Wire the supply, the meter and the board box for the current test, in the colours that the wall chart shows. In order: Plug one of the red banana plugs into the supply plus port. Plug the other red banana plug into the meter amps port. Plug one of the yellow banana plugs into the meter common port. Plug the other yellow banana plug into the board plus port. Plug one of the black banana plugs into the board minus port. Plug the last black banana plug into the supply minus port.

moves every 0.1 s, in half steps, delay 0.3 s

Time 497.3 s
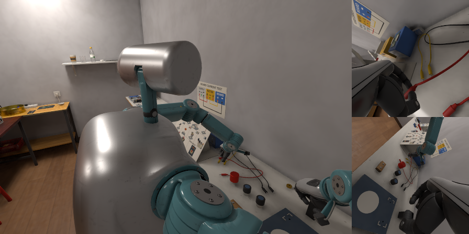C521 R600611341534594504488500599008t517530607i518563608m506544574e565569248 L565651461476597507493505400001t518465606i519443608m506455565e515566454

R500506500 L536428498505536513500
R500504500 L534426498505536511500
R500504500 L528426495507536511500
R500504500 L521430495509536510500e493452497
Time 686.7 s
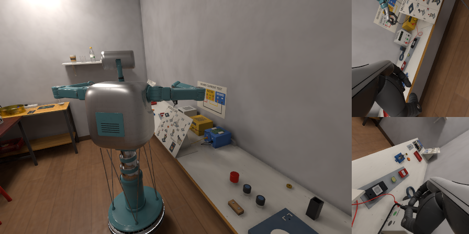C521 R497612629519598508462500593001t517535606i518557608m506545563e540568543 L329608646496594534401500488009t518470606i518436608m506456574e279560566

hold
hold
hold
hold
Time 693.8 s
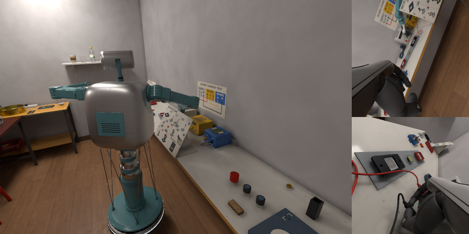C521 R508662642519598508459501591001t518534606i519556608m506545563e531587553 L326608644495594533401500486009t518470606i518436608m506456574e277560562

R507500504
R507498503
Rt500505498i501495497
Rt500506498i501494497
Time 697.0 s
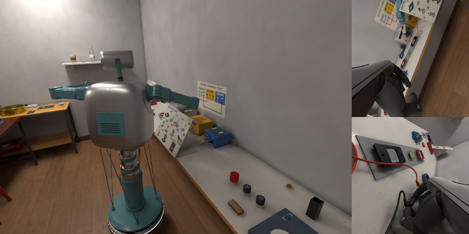C521 R512662644532593516455500590001t521535606i519556608m507545562e531588552 L325608644496594533401500486009t518470606i518436608m506456574e277560562

hold
R519496504
R511498502
R502498500
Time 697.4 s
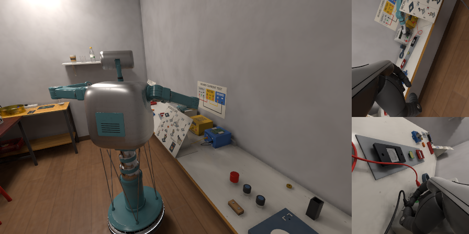C521 R512662644532593516455500589000t521535606i519556608m507545562e531588553 L325608644496594533401500486009t518470606i518436608m506456574e277560562

R496500499
R493500497
Rt499517489i503484488
Rt499514491i503486490
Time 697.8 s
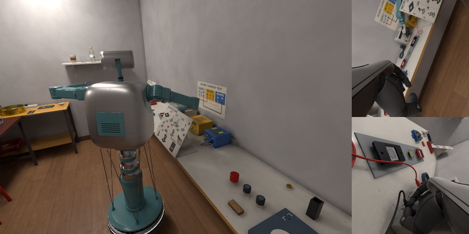C521 R513662644533593516456500590000t520535607i519556609m507545562e531588552 L326608644495594533401500486009t518470606i518436608m506456574e277560562

Rt500516491i503484489
Rt500517489i504483487
Rt500518489i504482487
Rt500510495i502490494
R498496500500500500500t501500500i499500500
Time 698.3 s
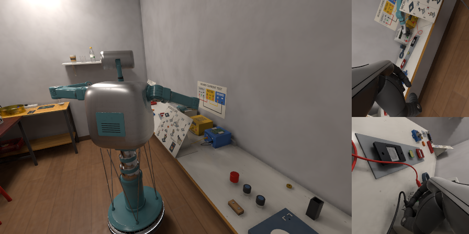C521 R513662644533593516456500590000t518535607i518556609m507545562e531589552 L326608644495594533401500486009t518470606i518436608m506456574e277560562

R496486501t501499500i500501500
R496470499t500498500i500502500
R488454503499502502500t500498500i500503500
R478440513494502510500t499494500i499507500m500499504e506470515
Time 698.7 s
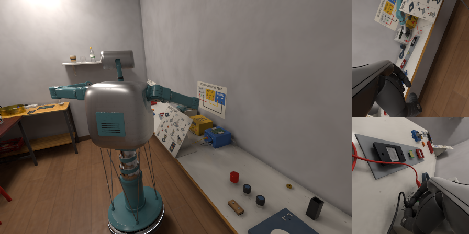C521 R512662643533593516456500590001t518535607i518556609m507545562e531589552 L326608644495594533401500486009t518470606i518436608m506456574e277560562

R468434522493504514500t499496500i499506499m500499506e500468525
R463432527492504516500t499498500m500500507
R465440525492504516500i500501499m500500506
R474454521495502512500m500500505
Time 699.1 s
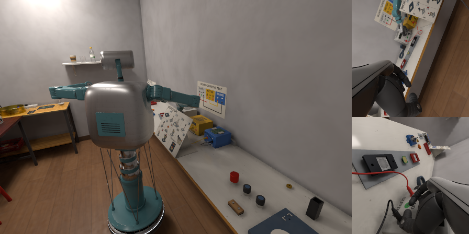C521 R509651645529595514457500590007t518531607i518561609m507544564e532585553 L326608644495594533401500486009t518470606i518436608m506456574e277560562

R484472512497502507500m500499504
Rm500500502
R498496500499500502500m500500502
R500500500
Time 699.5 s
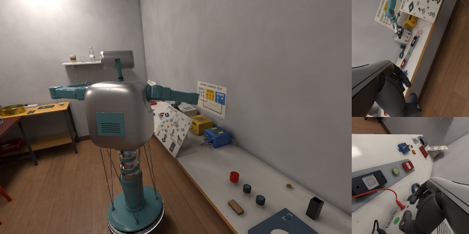C521 R502640650520598509459500591009t517530607i518564608m507544572e531580558 L326608644495594533401500486009t518470606i518436608m506456574e277560562

R500500500500500500500
hold
hold
hold
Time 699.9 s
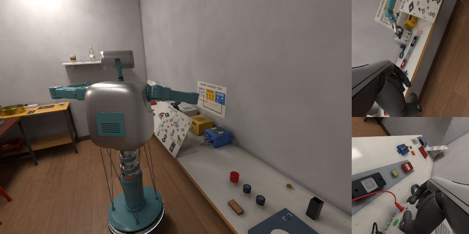C521 R502639650519598508460500591009t517530607i518564608m507544574e531580559 L326608644495594533401500486009t518470606i518436608m506456574e277560562

hold
R504498499t500495501i499505500 L504504501494494499500t499506501i499494500
R508494498500502500500t499491501i499509500 L509510504487486499500t499509501i499491499
R509488496501502498500 L512516507483478498500
R511486495501502498500t500495500 L514518509479472497500t499504500
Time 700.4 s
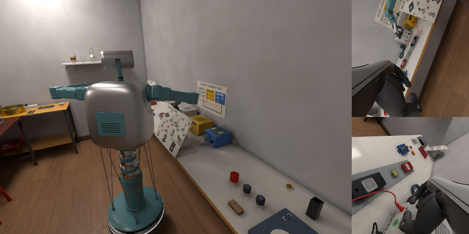C521 R501639650519598508460500592009t517530607i518564608m507544574e531580559 L326608644495594533401500486009t518470606i518436608m506456574e277560562

R511484495501502498500t500499499 L517520510475470498500
R513484493501504498500 L519522510475470498500
R515482492501504498500t500500499 L517522510475470498500
R519478492501504496500 L516522508475470498500
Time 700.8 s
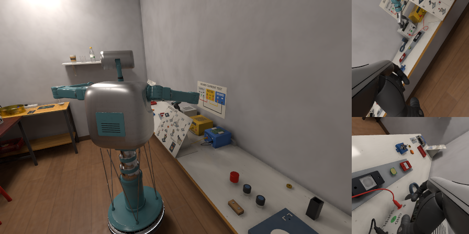C521 R503637649520598508461500592022t517521608i517572608m507544574e532579558 L328611645493597521404499472021t517479607i517428607m506456574e279560566

R518476490501504496500 L517522510475470498500
R520476489501506496500 L517522510475468498500
R520476489 L517522510475468498500
R520474491501504496500 L516522508475470498500
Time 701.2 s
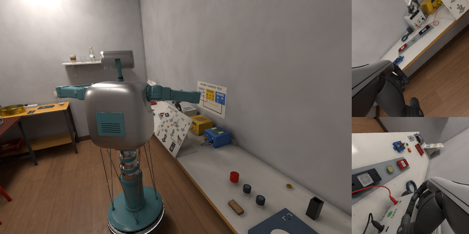C521 R507633648522597509463500593022t517521607i517573608m507544574e534577555 L332616646492600500412493452022t516479607i517427607m506456574e282561573

R522474489501506496500 L514524509477470497500
R522474489501506496500 L514524509476470495500
R522474489501504496500 L514522509478470493500
R520474491501504496500 L514522509477470491500
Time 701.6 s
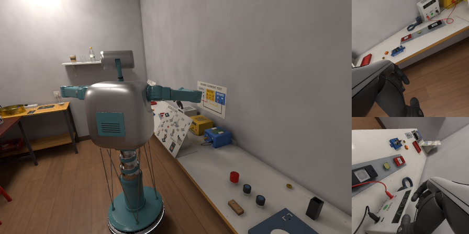C521 R511628645525596509466500594022t517521607i517573608m507544574e536575552 L335621647496598480425484436022t516479607i517427607m506456574e285562580

R520476491501506496500 L514524509478468487500
R520476489501506496500 L512524509480468484500
R520474489501504496500 L512524507482470484500e506506507
R522474489501504496500 L512524505482470484500
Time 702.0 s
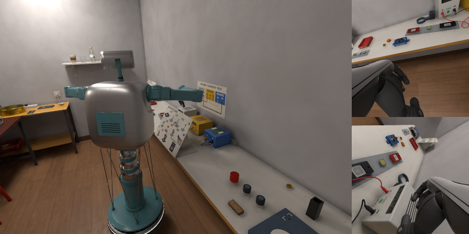C521 R516622643529595509470500596022t517521607i517573608m507544574e538572549 L339626648509592462442474423022t516479607i517427607m506456574e289564585

R520476489501504498500 L512524507482470484500
R520476491501504498500 L512524505482470484500
R519478492501504496500 L512524505483468481500
R517480492501504496500 L512526505483468481500
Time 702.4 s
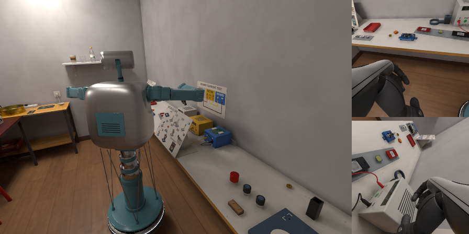C521 R521616640532594509474500596022t517521607i517573608m507544574e539570547 L343631650529584454457468416022t516479607i517427607m506456574e291566587

R515482492500504498500 L514526505481470482500
R513484493500504498500 L514524505482470484500
R511486495 L513524503482470484500
R509488496501502498500 L511524504484472483500
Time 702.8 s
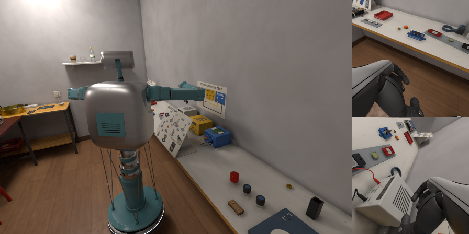C521 R524612639535593509477500597022t517521607i517573608m507544574e540569544 L346636651550572452472462412022t516479607i517427607m506456574e291570588

R507490496 L509520504487478487500
R505494497500502498500 L507514503490484492500
R504496499 L502506501495490495500
hold
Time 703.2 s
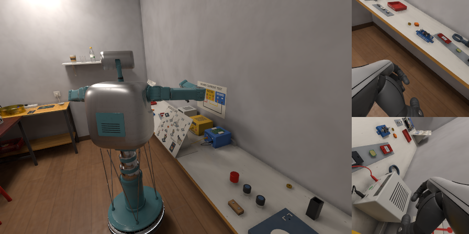C521 R527609637536593508478500598022t517521607i517573608m507544574e541568543 L349640652568559456485453413022t516479607i517427607m506456574e292574588

R500500500 L500500500
hold
hold
hold
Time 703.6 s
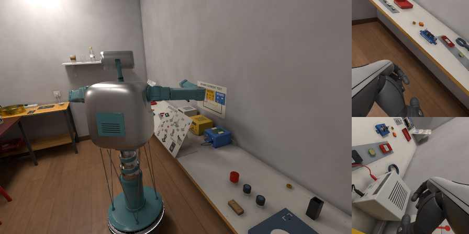C521 R527608637537593508479500598022t517521607i517573608m507544574e541567543 L350641652572556458489450414022t516479607i517427607m506456574e292575587

hold
L502498500
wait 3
B499500498
B498500491
B496501481
B494502471
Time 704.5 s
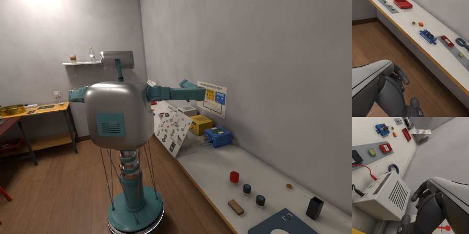C521 R527608637537593508479500598022t517521607i517573608m507544574e541567543 L350641652572556458489450414022t516479607i517427607m506456574e292575587

B492502463
B491502454
B489503446
B487503439
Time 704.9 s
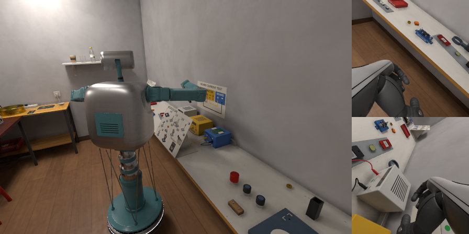C521 R533608629537593506484500599022t517521607i517573608m507544574e541567534 L357641653569556454484450415022t516479607i517427607m506456574e296575592

B486503434
B485504429
B484505424
B484505421
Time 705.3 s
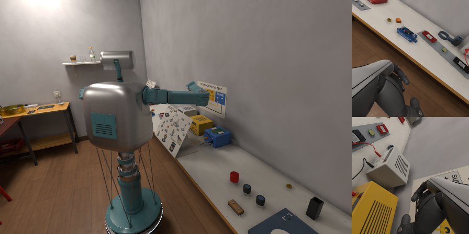C521 R548608603538593500500500600022t517521607i517573608m507544574e541567508 L378641655561555444471450419022t516479607i517427607m506456574e308575604

B484505420
B483504421
B483504422
B484504424
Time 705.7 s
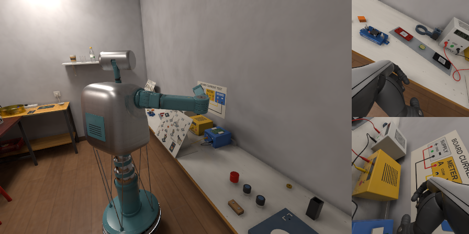C521 R560608568537593492520500598022t517521607i517573608m507544574e532567471 L403641652549555433455450426022t516479607i517427607m506456574e327575618

B485504427
B486504431
B487504437
B488503443
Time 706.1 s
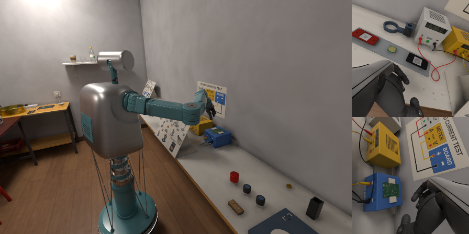C521 R564608517533593483546500589022t517521607i517573608m507544574e515567435 L436641641529556422437450441022t516479607i517427607m506456574e351575627

B490503451
B492502459
B494501468
B495501478
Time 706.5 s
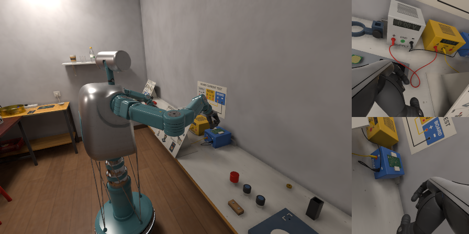C521 R559608481529593477562500578022t517521607i517573608m507544574e494567410 L458641627513556418426450454022t516479607i517427607m506456574e371575631

B497501488
hold
hold
hold
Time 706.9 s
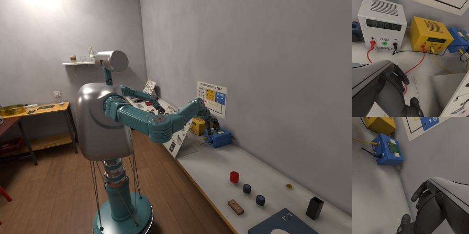C521 R554608462527593474570500572022t517521607i517573608m507544574e482567399 L468641618505556417422450462022t516479607i517427607m506456574e382575631

hold
hold
hold
R494506508503504505500 L500500498
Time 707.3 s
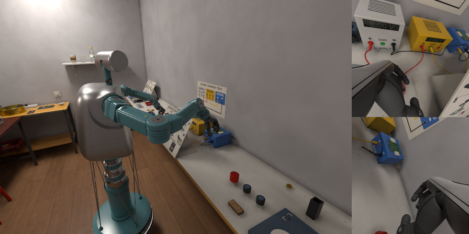C521 R553608462527593473570500571022t517521607i517573608m507544574e481567398 L469641618504556417422450463022t516479607i517427607m506456574e383575631

R485512514509508512500 L497500497
R478520522513510520500 L497502495
R473524527516512525500 L496502493
R470528532519516526500 L494500493
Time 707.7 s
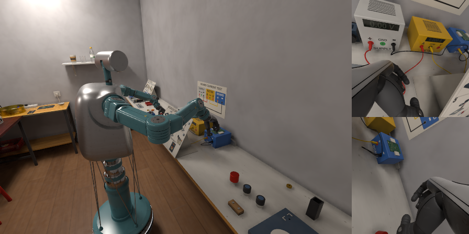C521 R553609462525593474571501570022t517521607i517573608m507544574e482567399 L468641618504556417422450463022t516479607i517427607m506456574e382575631

R469528532519516526500 L494500493
R467530533519516528500 L494502491
R469530532519516528500 L494502491
R468530530519516528500 L494502491
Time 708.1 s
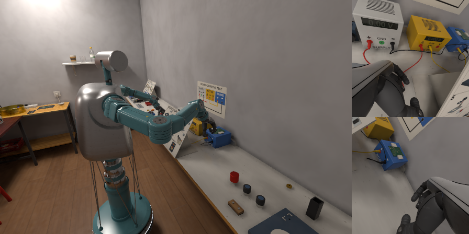C521 R547614468508598483577505564022t517521607i517573608m507544574e483569401 L468641616504556417422450463022t516479607i517427607m506456574e381575631

R468530530519516528500 L493500489
R468532530519516528500 L493502487
R468530530519516526500 L491502488
R468530530519516526500 L491502488
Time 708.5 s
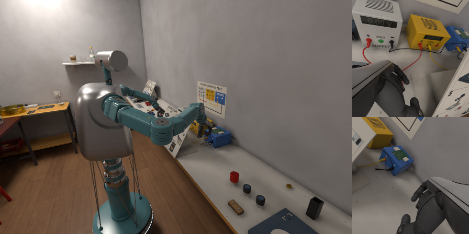C521 R539620475486599497582513556022t517521607i517573608m507544574e484572403 L466642615504556417422450463022t516479607i517427607m506456574e380575631

R467532533521516528500 L493502489
R467532533521516528500 L493502489
R468532530519516526500 L493502489
R468532528519516526500 L494502491500502500500
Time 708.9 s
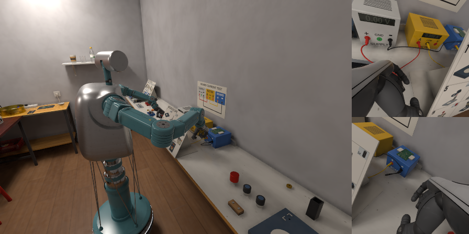C521 R531626482467594513585523548022t517521607i517573608m507544574e484575404 L464642612504556417422450462022t516479607i517427607m506456574e378574631

R466534529519514528500e497516503 L494502493
R466534531519514528500 L494502493
R466532531519516526500 L494502493
R466532531519516526500 L496500493
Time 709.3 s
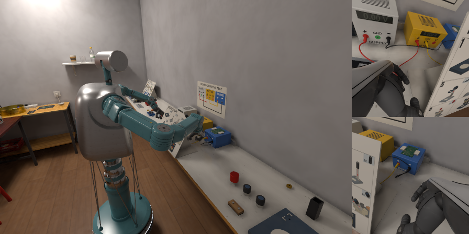C521 R524633489452582531584533542022t517521607i517573608m507544574e483580405 L463642610504556417422450463022t516479607i517427607m506456574e377574631

R470530528518514524500 L497500495
R476524522513512520500 L497500497
R483516514510508514500 L497500497
R492508508506504507500
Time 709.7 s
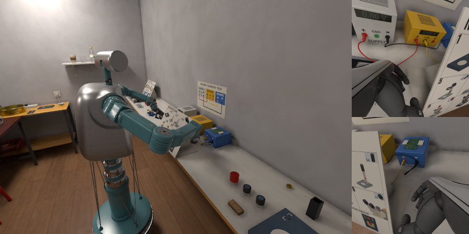C521 R516639497442566547581544539022t517521607i517573608m507544574e482584406 L462642608504556417422450463022t516479607i517427607m506456574e376574631

R497504503
hold
hold
hold
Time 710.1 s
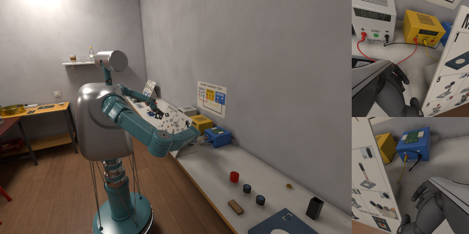C521 R512643500438556555578550537022t517521607i517573608m507544574e481588406 L462642608504556417422450463022t516479607i517427607m506456574e375574631

R491510506t500503500i500497500 L500510484t501497500i500502501
R482520512t500505500i500495500 L500518467500498500500t501495500i500505501
R476526518i500495500 L502524454
R474526521500498500500 L501524452500498500500i500504500
R476524520i500498500 L500526457
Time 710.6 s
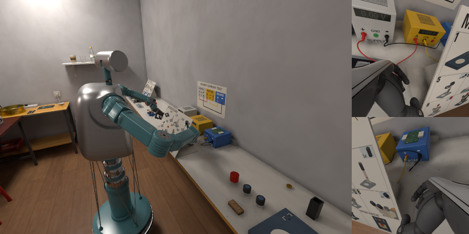C521 R512643501438556555578550537021t517522607i517572608m507544574e481588407 L462643607504556417422450463021t516478607i517428607m506456574e375574631

R479520515t500499500 L502522467t499502499i500501499
R483516514t500500499i501496499m500500499 L502518473t500500499i501504499m500500499
R485512514t500501500i500499500m499500500 L500514475i500501500m500500501
R492508508 L501510485i500502500m500500501
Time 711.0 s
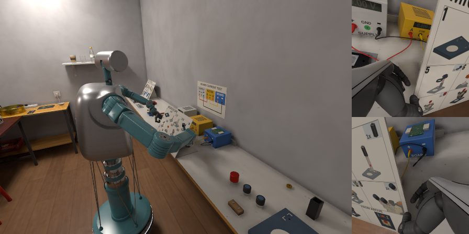C521 R506649505438556555578550538014t517526607i517567608m507544574e481591408 L462648597505556417422450462014t517474607i517433608m506456574e376576631

Ri500502500 L501504496t500499500i499499500m500500501
Ri500501500 Li500499500
hold
hold
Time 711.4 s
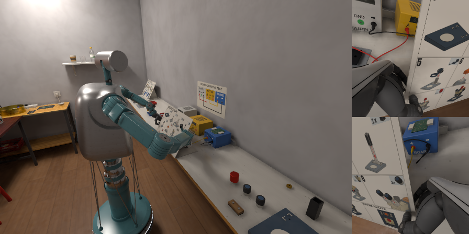C521 R504651507438556555578550538013t517527606i517565608m506544574e481593410 L462651592505556417422450462013t517474606i517435608m506457574e378577631

hold
hold
L500500502
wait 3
Rt501505500i500495500 Lt501496501i501505500
hold
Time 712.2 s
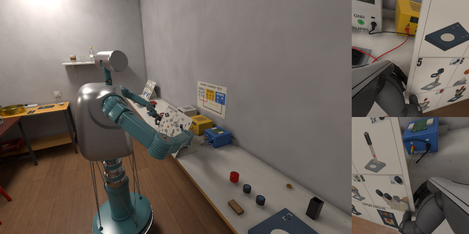C521 R504651507438556555578550538013t517527607i518567608m506544574e481593410 L462651593505556417422450462013t517473606i517434608m506457574e378577631

Ri501495500 Lt500496500i500505500
Ri501495500 Lt500497500i500505500
Rt500497500i501495500 Li500505500
Ri500495500 Lt500498500i501505500
Ri500495500 Lt500502500i501505500
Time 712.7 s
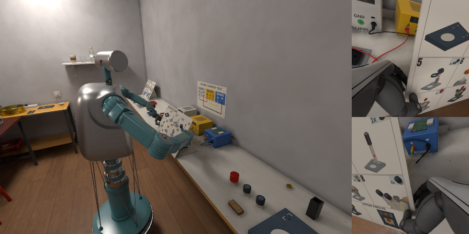C521 R504651507438556555578550538007t518531607i518563608m506544574e481593410 L462651593505556417422450462007t518469607i518438608m506457574e378577631

Ri500495500 Li501505500
Ri501494500 Li500505500
Rt500502499i500498499 Lt500497499i500501499m500500499
Rt501506498i501496497m501500499 Lt500493498i500503498m500500498
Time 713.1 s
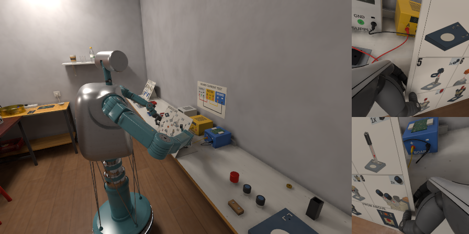C521 R504651507438556555578550538006t518529607i519557608m506544574e481593410 L462651593505556417422450462002t518468607i519444608m506457574e378577631

Rt500505500i500498499m501500500 Lt500496500i500502500m500499500
Rt500504500 Lt500499500i500501500m500500501
R500500500t500501500 Lt501498498i501503498m500500499
Rt500503498i501497498m500500498 Lt501494497i501506496m500500497
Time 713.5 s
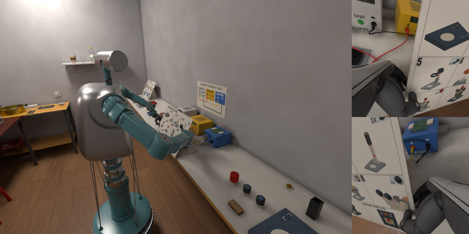C521 R504651507438556555578550538001t518532606i519552607m506543574e481593410 L462651593505556417422450462000t518466606i519448607m506456573e378577631

Rt500506496i501494495m500500497 Lt501493496i501506496m500500497
Ri501494496m500500497 Lt500492497i501508496m500500497
Rt501508497i502493496m500500497 Lm500500497
Rm500500497 Lm500500497
Rm500500497 L500500500i500508495m500500497
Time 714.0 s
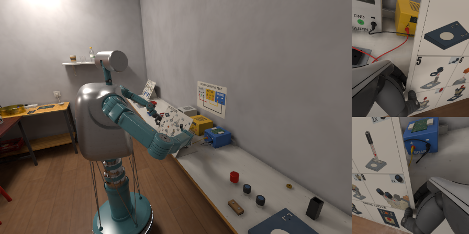C521 R504651507438556555578550538000t518535605i519550606m507543572e481593410 L462651593505556417422450462000t518464605i519450607m506456571e378577631

Rm500500497 Lm500500497
R501500498m500500497 L501500496
R509500479 L509500479t501492496m500500497e516494500
R519500460m500500497 L519500460
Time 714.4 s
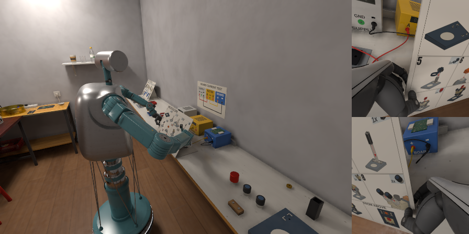C521 R504651507438556555578550538000t518535606i519550607m507544568e481593410 L462651593505556417422450462000t518464606i521450607m506456568e378577631

R528502446 L528500446
R531502441 L529500442m500499498
R531502439m499501499 L531500439
R531502439 L531500441
